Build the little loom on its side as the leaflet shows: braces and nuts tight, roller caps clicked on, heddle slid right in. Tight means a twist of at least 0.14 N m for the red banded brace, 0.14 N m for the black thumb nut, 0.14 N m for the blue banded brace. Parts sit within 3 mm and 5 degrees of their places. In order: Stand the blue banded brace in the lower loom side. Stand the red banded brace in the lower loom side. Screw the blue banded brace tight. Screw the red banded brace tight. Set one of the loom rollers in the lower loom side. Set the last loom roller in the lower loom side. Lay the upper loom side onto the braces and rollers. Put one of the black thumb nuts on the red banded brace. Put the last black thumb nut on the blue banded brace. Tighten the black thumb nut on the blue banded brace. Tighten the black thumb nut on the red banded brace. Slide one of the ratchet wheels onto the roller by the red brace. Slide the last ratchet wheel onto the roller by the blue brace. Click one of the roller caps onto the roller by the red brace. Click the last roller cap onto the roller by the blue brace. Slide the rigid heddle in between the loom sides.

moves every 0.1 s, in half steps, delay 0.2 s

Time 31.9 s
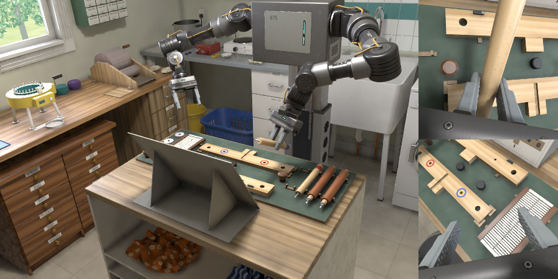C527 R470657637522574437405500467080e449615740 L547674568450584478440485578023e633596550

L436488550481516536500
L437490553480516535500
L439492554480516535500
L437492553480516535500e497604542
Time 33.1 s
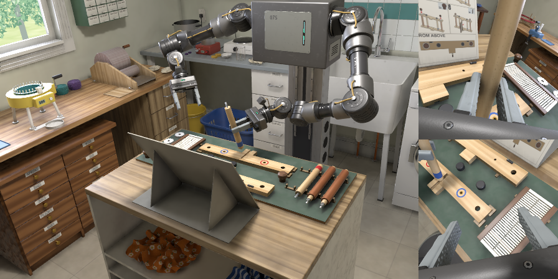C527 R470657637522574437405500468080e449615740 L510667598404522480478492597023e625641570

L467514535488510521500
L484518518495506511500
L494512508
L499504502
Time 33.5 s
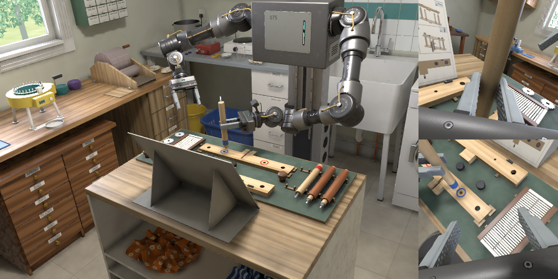C527 R470657637522574437405500468080e449615740 L501668607401502488488500599023e617649579

hold
hold
L501506498e496498499
L503512500
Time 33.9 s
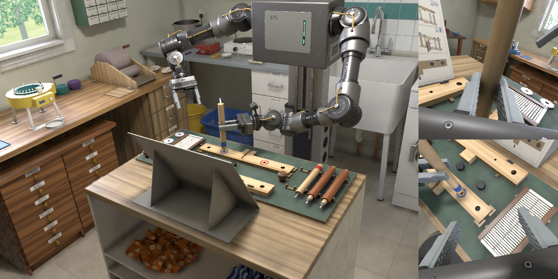C527 R470657637522574437405500467080e449615740 L500669608401500489489500599023e616650581

L502516501499500502500
L502516501
L502510501
hold
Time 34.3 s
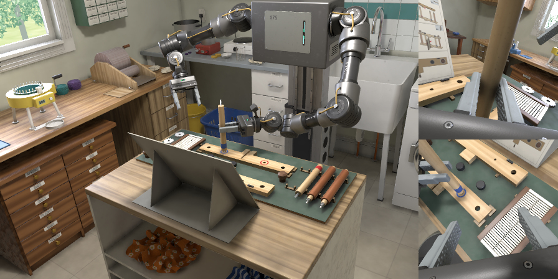C527 R470657637522574437405500468080e449615740 L500671608401499489489500599023e616650581

hold
L500500500
hold
hold
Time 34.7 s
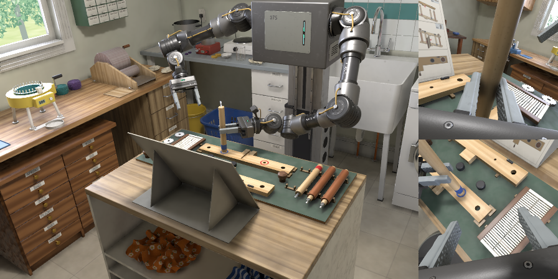C527 R470657637522574437405500468080e449615740 L500673608401499489489500599023e616651582

hold
hold
hold
hold
L500500500500500500516
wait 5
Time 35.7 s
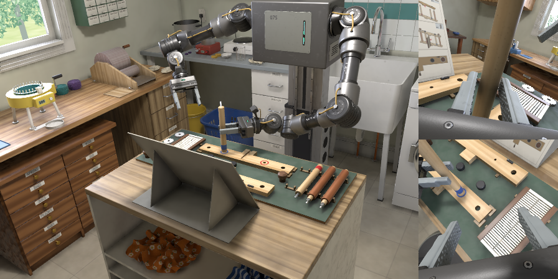C527 R470657637522574437405500468080e449615740 L500673608401499489489500599038e616651582

L504500501
L514498501
L530496502
L553494501501498498500
L572492500504498495497
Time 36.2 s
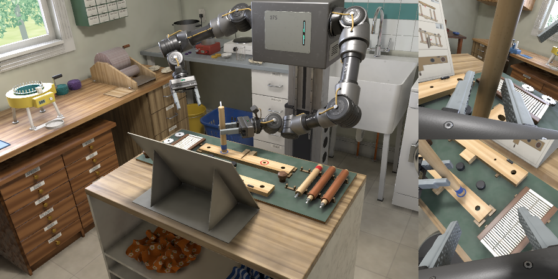C527 R470657637522574437405500468080e449615740 L501673608401499489489500599039e616651581

L577496486507494487500
L572500473511492481500e559478466
L562508458514488473500e550470462
L556514449518486468500e544462460
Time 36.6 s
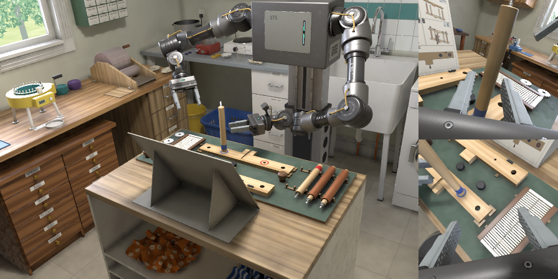C527 R470657637522574437405500467080e449615740 L513671608401504487487499599036e627651578

L553518447519484467500e541456460
L551516446519484467500e536448457
L553516447519484467500e533438455
L555516448520484465500
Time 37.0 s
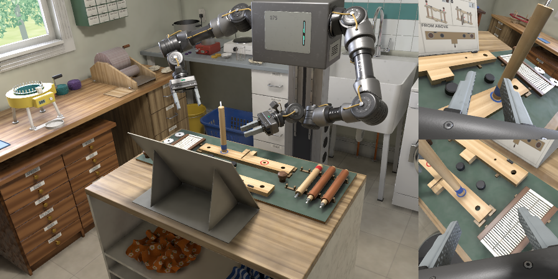C527 R470657637522574437405500467080e449615740 L525674599405525480477491597036e636644570

L555516448520484465500
L555516448520484465500
L556516449520486465500
L556514449520486465500e488384455
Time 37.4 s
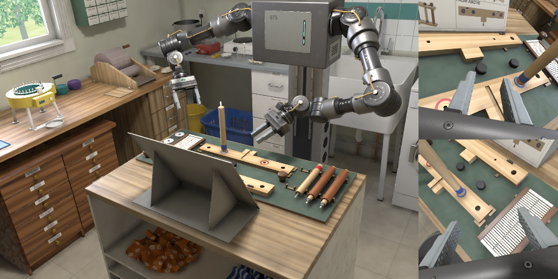C527 R470657637522574437405500467080e449615740 L535677589416548475464485592036e642630562

L559516449520484465500e477386461
L559516449520484465500e468394472
L560516447520484462500e472412480
L560514447520484462500e477426488
